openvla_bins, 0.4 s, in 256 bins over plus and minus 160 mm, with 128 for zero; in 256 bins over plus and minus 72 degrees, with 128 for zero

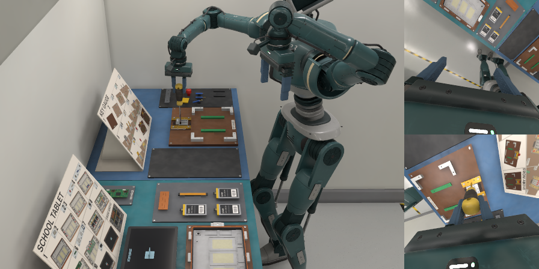R -98 -193 2012, 0 85 53, -99 -7 11, 31. L 204 -135 1322, 0 85 53, -34 -50 80, 110. Base. Camera 1109, 0 -85 -53

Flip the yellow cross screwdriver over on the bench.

125 129 128 128 128 128 51 128 128 128 128 128 128 255 128 128 128
